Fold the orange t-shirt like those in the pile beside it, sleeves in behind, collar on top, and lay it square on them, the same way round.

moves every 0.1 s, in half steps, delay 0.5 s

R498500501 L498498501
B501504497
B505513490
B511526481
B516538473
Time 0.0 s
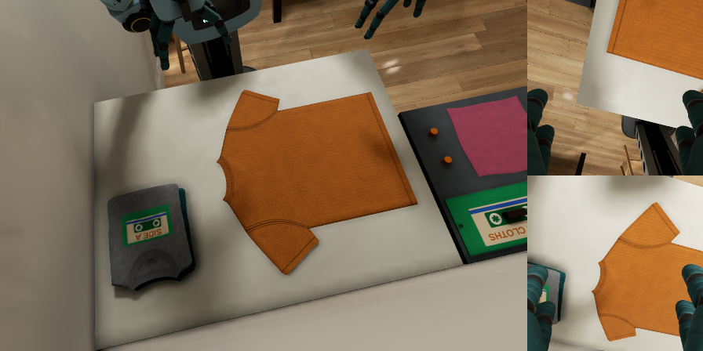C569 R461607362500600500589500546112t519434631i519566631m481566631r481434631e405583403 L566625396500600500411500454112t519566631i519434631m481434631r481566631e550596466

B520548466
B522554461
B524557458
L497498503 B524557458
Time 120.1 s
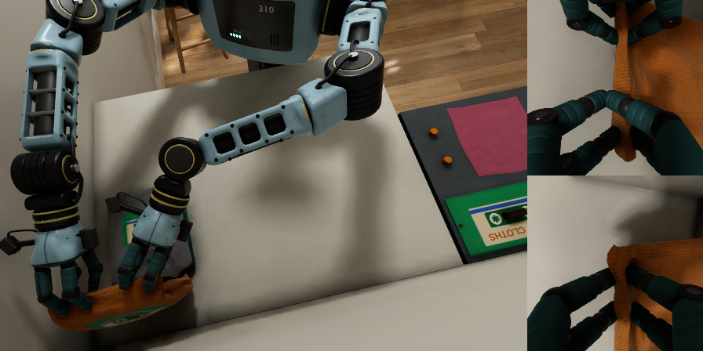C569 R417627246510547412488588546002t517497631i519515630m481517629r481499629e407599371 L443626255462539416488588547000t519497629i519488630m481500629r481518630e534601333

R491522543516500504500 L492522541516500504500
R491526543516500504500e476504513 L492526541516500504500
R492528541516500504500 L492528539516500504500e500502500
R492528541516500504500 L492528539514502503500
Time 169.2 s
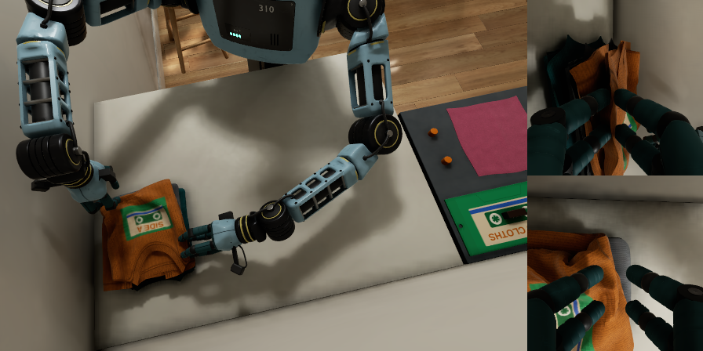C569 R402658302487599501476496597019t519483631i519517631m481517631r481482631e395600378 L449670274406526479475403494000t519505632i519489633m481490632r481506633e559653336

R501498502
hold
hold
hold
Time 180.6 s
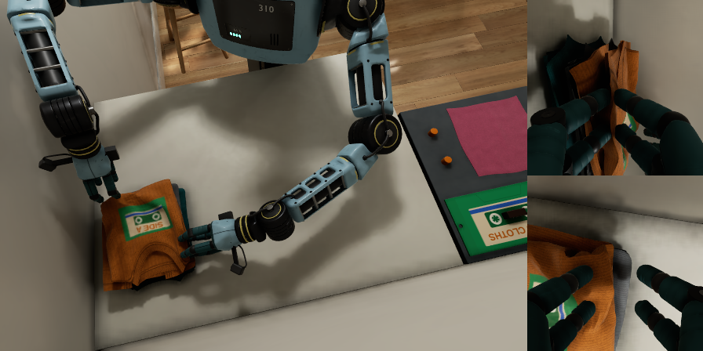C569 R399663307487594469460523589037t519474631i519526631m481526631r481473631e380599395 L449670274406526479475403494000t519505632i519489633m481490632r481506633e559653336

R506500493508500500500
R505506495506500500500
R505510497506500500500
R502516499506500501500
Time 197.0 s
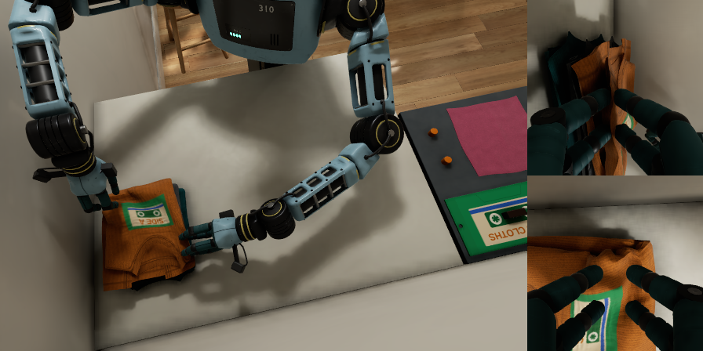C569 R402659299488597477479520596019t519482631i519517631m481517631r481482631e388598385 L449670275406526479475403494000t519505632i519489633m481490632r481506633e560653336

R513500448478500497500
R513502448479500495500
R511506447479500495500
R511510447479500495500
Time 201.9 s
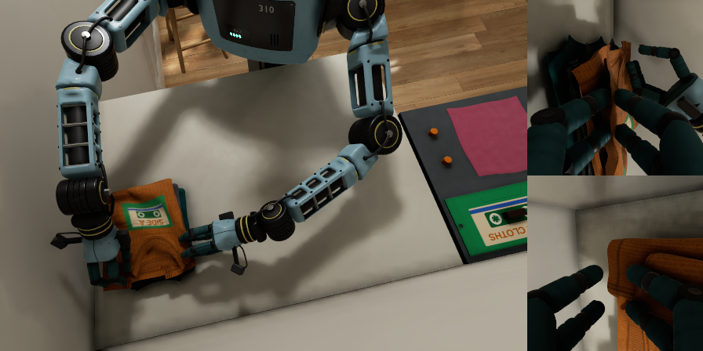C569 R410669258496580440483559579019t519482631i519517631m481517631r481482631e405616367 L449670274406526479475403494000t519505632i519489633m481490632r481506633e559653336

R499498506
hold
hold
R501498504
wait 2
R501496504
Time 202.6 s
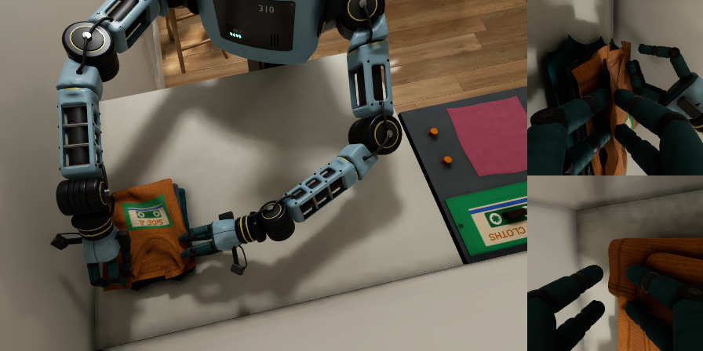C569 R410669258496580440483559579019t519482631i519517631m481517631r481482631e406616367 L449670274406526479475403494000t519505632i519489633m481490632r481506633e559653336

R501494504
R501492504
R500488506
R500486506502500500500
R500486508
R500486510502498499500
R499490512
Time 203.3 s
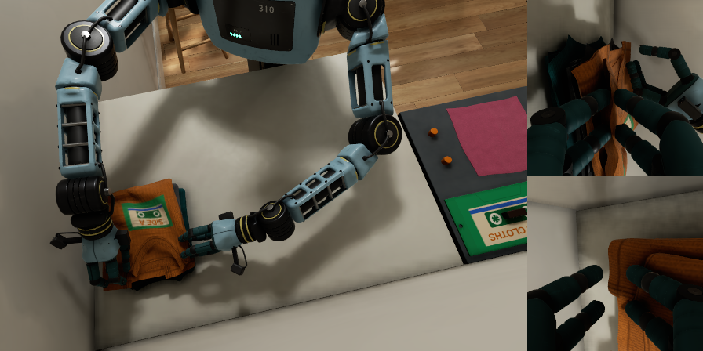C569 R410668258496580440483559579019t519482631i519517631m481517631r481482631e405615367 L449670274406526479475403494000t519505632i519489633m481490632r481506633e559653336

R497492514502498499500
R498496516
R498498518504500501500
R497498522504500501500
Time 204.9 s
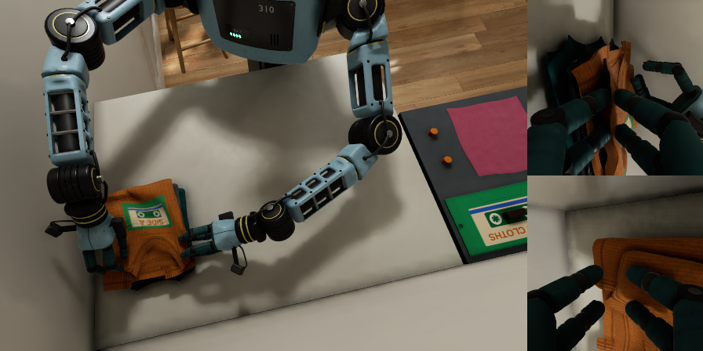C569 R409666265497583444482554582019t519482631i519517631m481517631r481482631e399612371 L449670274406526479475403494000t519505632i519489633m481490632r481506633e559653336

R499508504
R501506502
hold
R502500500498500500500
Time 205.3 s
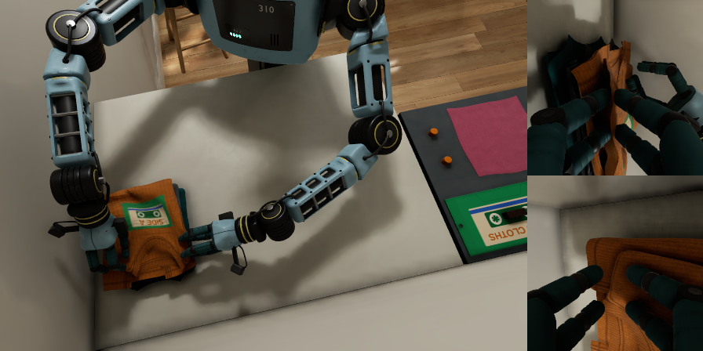C569 R409669265498583445481554582019t519482631i519517631m481517631r481482631e399612371 L449670274406526479475403494000t519505632i519489633m481490632r481506633e559653336

R501500496
R501500494
R504500493
R504498493498500500500m500501501
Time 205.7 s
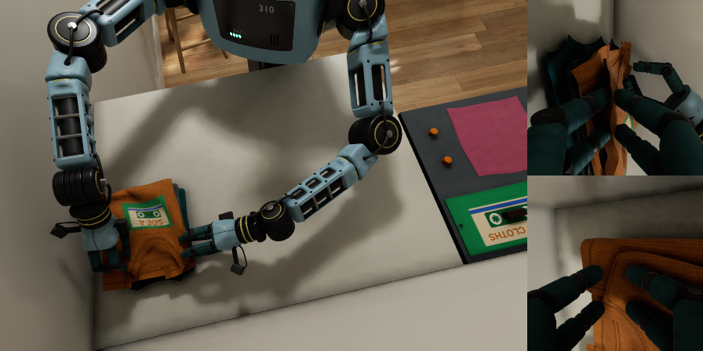C569 R408670265497584446481553583019t519482631i519517631m481517631r481482631e399613371 L449670274406526479475403494000t519505632i519489633m481490632r481506633e559653336

R504498491
R502498490
hold
R501498496
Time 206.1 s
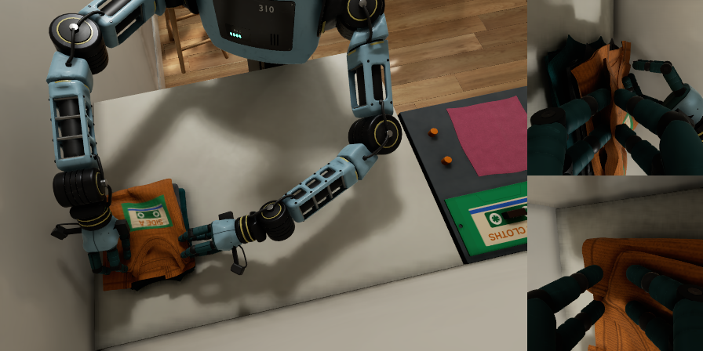C569 R409670264498584445482554582019t519482631i519517631m481517631r481482631e400614371 L449670274406526479475403494000t519505632i519489633m481490632r481506633e559653336

R502498499
hold
Rm500500499
hold
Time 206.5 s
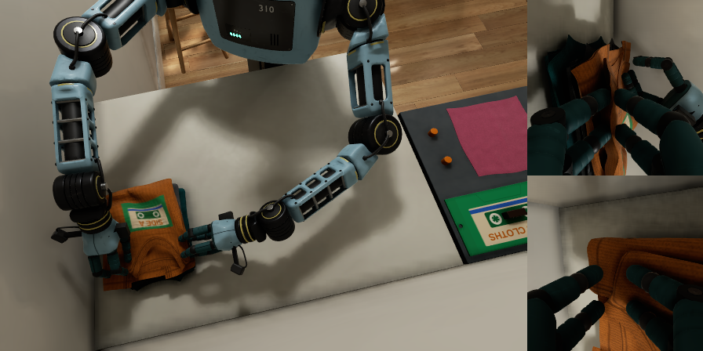C569 R409670263498583445482554582019t519482631i519518631m481518632r481482631e402615369 L449670274406526479475403494000t519505632i519489633m481490632r481506633e559653336

hold
hold
R502500500498500500500
R501498496
R502498492
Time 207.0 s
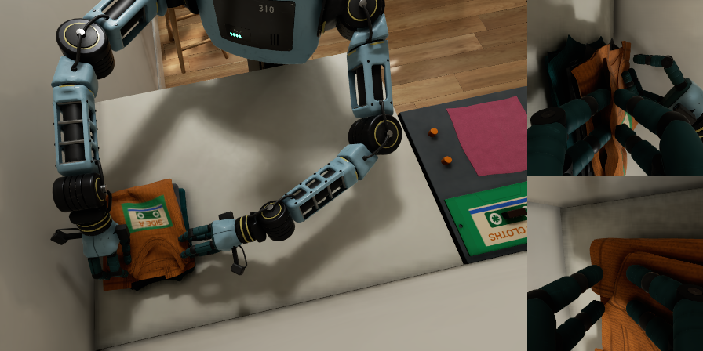C569 R409670262498583445482554582019t519482631i519518631m481518631r481482631e403615369 L449670274406526479475403494000t519505632i519489633m481490632r481506633e559653336

R504498491498500500500
R504500491496500499500
R504500493
R502498492
R502498492496500499500
R502498490m500500501
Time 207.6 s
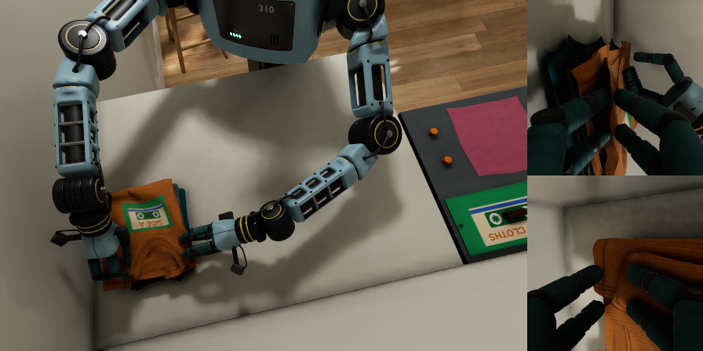C569 R409670261498583444482555582019t519482631i519518631m481518631r481482631e404616368 L449670274406526479475403494000t519505632i519489633m481490632r481506633e559653336

R504498493
hold
hold
hold
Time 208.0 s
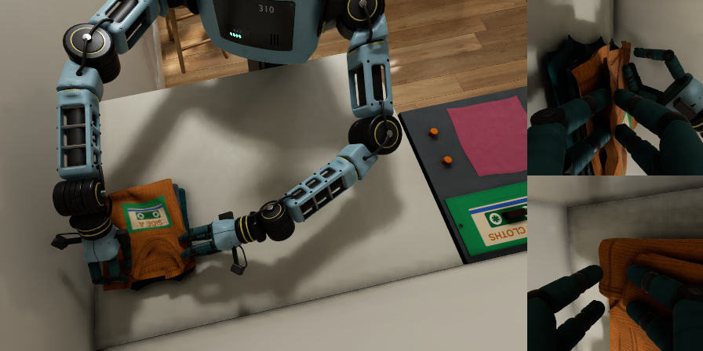C569 R410670259499582443482556581019t519482631i519518631m481518631r481482631e405617367 L449670274406526479475403494000t519505632i519489633m481490632r481506633e559653336

R501500502
hold
hold
Rm500500499
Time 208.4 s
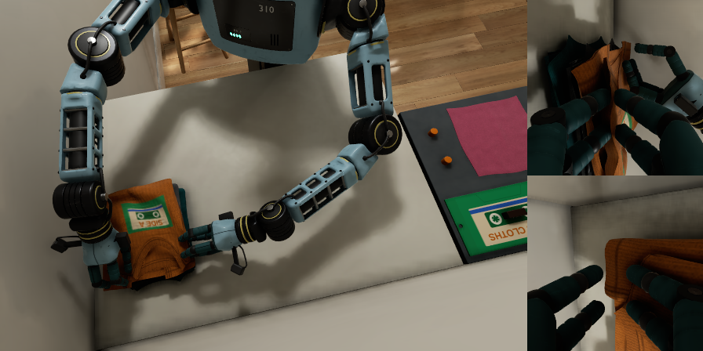C569 R410670257499581442482557580019t519482631i519518631m481518631r481482631e408618366 L449670274406526479475403494000t519505632i519489633m481490632r481506633e559653336

R501498504 Lt500468477i500545463m500543464r500457461
R501494504 Lt500477485i500536475m500534476r500466474
R501490504 Lt500497495i500513492m500512492r500490492
R501486504498500500500 Lt500511499i500494498m500494498r500510498
R500482506 Lt500513499i500491499m500491499r500513499
R498478508498502501500 Lt500513500i500489500m500489500r500513499
R497476512498502501500 Lt500506500i500494501m500494501r500507500
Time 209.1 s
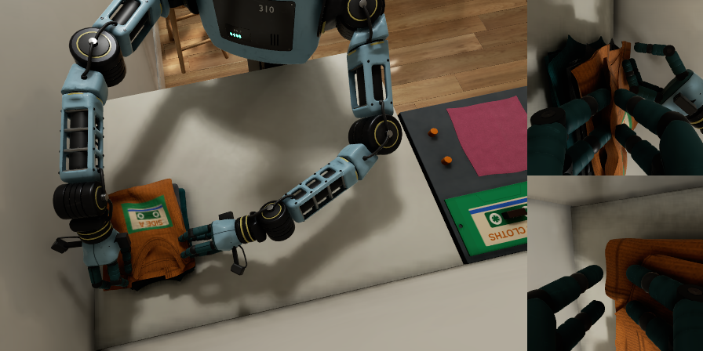C569 R410671257499581442482557580019t519482631i519518631m481518631r481482631e408618366 L449670274406526479475403494000t519505632i519489633m481490632r481506633e559653336

R499474514 Lt500501500r500502500
R498474516496500499500
R497474520496500499500 L500496502t500499500i500501500m500501500
R496474526496500499500e470472521
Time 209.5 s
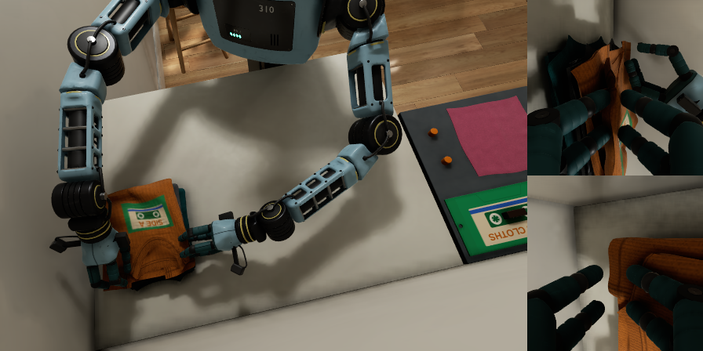C569 R410669257499581441482557580019t519482631i519518631m481518631r481482631e407617366 L449670274406526479475403494011t519514631i519487630m481486630r481513631e559653336

R494476533496500501500
R494478542496500499500 L501496502
R492482548496500499500 L501496502
R492484549496500499500
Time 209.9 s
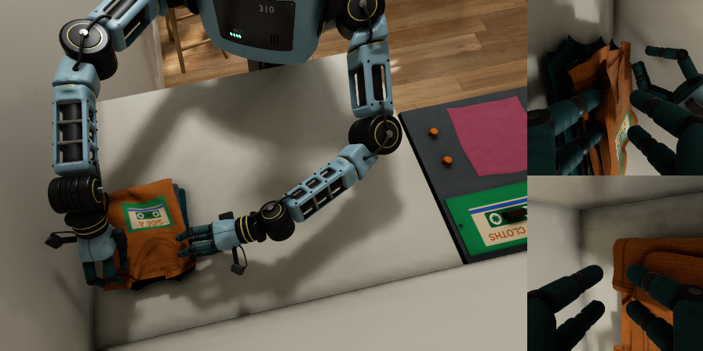C569 R410665259498580440482558579019t519482631i519518631m481518631r481482631e404614368 L449670274406526479475403494023t519520631i519480631m481481631r481519631e559653336

R490488547496500499500 L501496502
R491490545496500499500 L501496502
R491494545496500499500 L501496502
R491496545
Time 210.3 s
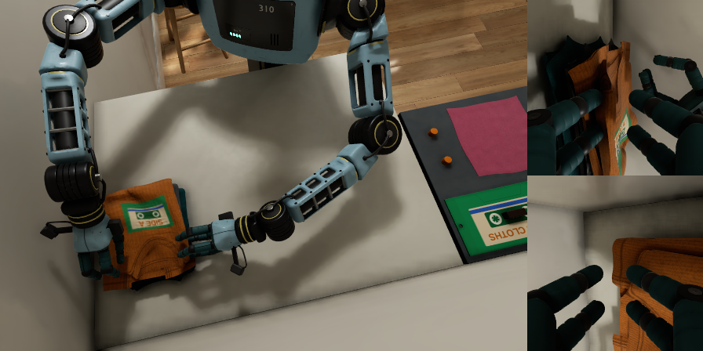C569 R409662262498579439482560578019t519482631i519518631m481518631r481482631e398609372 L449669274406526479475403494022t519519631i519481631m481481631r481519631e559653336

R490498547498500500500
R490500547498500500500
R491500545
R491500543498500500500
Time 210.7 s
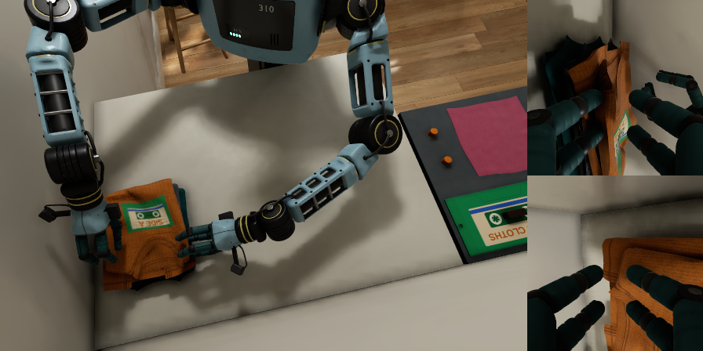C569 R407659270498577436483563576019t519482631i519518631m481518631r481482631e391605379 L449669274406526479475403494022t519519631i519481631m481481631r481519631e559652336

R493500537498500500500
R496500532
R496500524498500500500
R498500518
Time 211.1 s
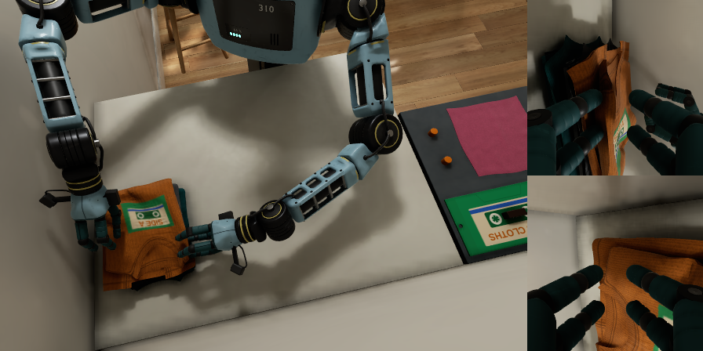C569 R406659277498576435483564575019t519482631i519518631m481518631r481482631e385603385 L449669274406526479475403494022t519519631i519481631m481481631r481519631e559652336

R499502512
R500504508
R500508508
R500510506500500498500
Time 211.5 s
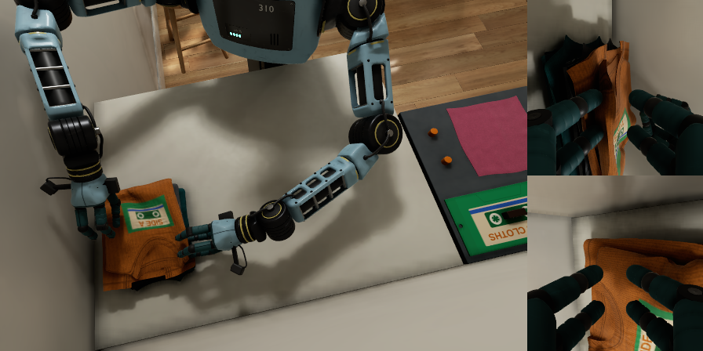C569 R404659283498575434483565574019t519482631i519518631m481518631r481482631e381603391 L449669274406526479475403494022t519519631i519481631m481481631r481519631e559652336

R500514506
R500516506e503500497
R501518504
R501518504
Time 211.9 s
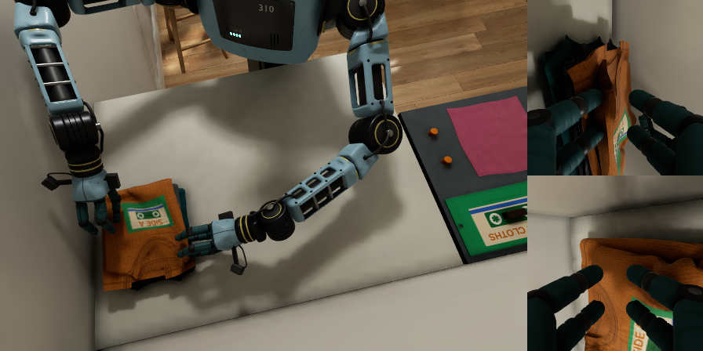C569 R404660285498575433483565574019t519482631i519518631m481518631r481482631e380603393 L449669274406526479475403494022t519519631i519481631m481481631r481519631e559652336

R501518504
R501520504
R501518502
R501514502
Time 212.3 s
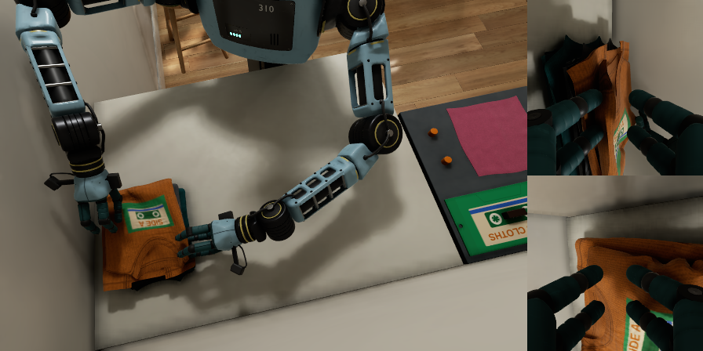C569 R404662286499575434484565574019t519482631i519518631m481518631r481482631e379604393 L449669274406526479475403494022t519519631i519481631m481481631r481519631e559652336

R500512502
R500508502
hold
R501502502
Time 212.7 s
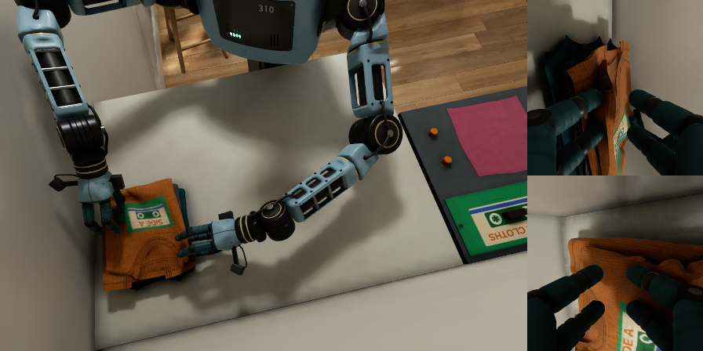C569 R404665286499575434484565574019t519482631i519518631m481518631r481482631e380604393 L449669274406526479475403494022t519519631i519481631m481481631r481519631e559652336

hold
R501500502500498500500
Rm500500501
hold
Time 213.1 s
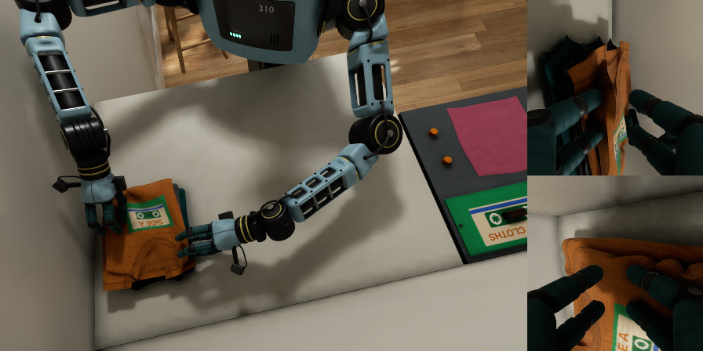C569 R404667286499575434484565574019t519482631i519518631m481518631r481482631e379605392 L449669274406526479475403494022t519519631i519481631m481481631r481519631e559652336

hold
hold
hold
R502496500 L503498503
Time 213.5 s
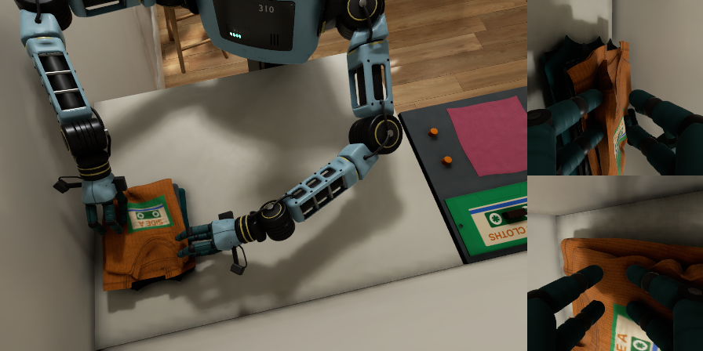C569 R404668286499575434484565574019t519482631i519518631m481518630r481482631e379605392 L449669274406526479475403494022t519519631i519481631m481481631r481519631e559652336

R501492502 L505500503
R501488502 L509500504
R501484502502500500500 L513502505
R501480502 L519502507
R501476502504502501500 L523502508
R503474503503502503500 L525500508500500498500
R503472503503502503500 L527500509
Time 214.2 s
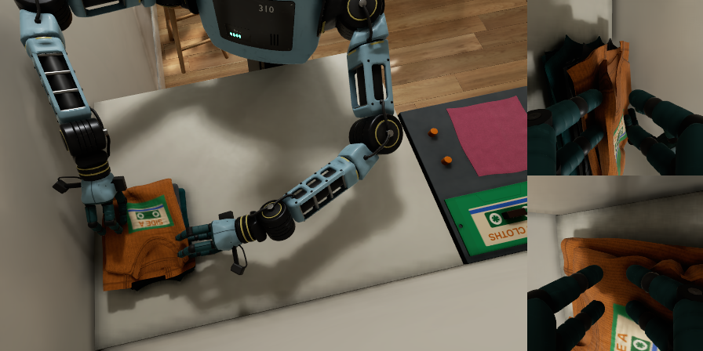C569 R404668286500575434483565574019t519482631i519518631m481518631r481482631e379605392 L449669274406526479475403494022t519519631i519481631m481481631r481519631e559652336

R503472503505500503500 L526498511
R501472502506500501500 L526498511500500498500
R503472503508500502500 L526498511500500498500
R505472505510500502500 L526498511
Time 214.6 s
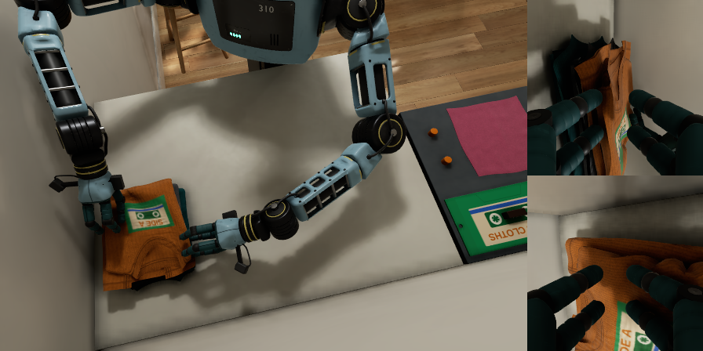C569 R403665286500576434484565575019t519482631i519518631m481518631r481482631e379604393 L451669274406526479475403494022t519519631i519481631m481481631r481519631e562653336

R507472506510500502500 L526496513500498498500
R508472508510500502500 L526496513501498496500
R508472510510500502500 L526494513
R510472511510500502500 L524492512501498496500
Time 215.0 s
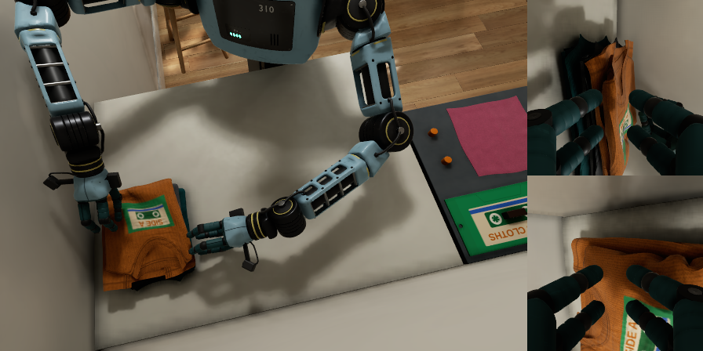C569 R404661286498577436483563576019t519482631i519518631m481518631r481482631e380602392 L455670275406527479474404494022t519519631i519481631m481481631r481519631e566652337

R512474511510500502500 L524492512
R512476511510500502500 L521492514500498498500
R510478511508500502500 L522492512500498498500
R508480510508500502500 L518492511
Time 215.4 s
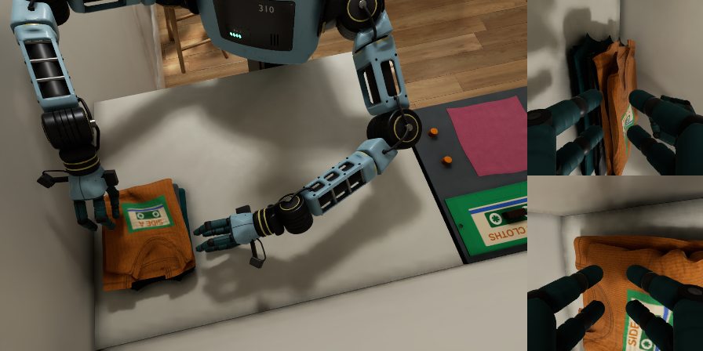C569 R404657287497580441482558579019t519482631i519518631m481518631r481482631e382600392 L460669277407528478473404493022t519519631i519481631m481481631r481519631e570651338

R506484510 L514492510
R506488508504500501500 L510494509
hold
hold
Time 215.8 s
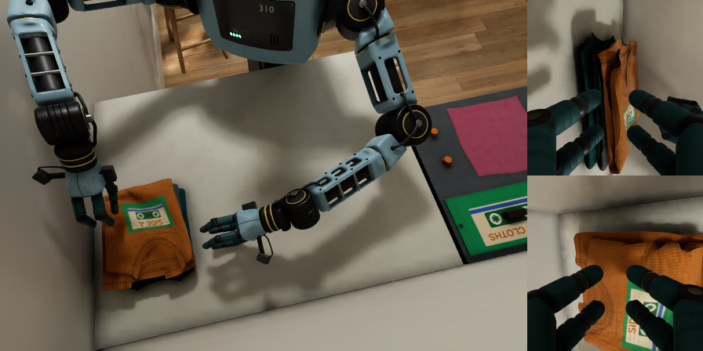C569 R406653288496583445482553582019t519482631i519518631m481518631r481482631e383598391 L463669279407530477471405493022t519519631i519481631m481481631r481519631e575649339

hold
hold
hold
R504496507502500500500t500494500i500506500m500506500r500494500 L503496503500498500500t500506500i500493500m500493500r500506500
